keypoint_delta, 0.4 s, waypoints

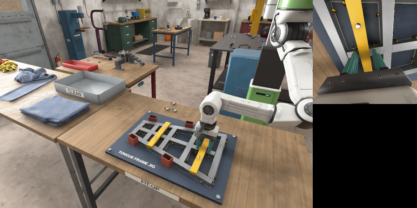R 218 602 634, 0 100 0, -88 0 48, 44. Base. Camera 658, -1 50 87, 100 1 0

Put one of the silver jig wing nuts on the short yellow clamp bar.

R490457541495499497510499505 B500500500
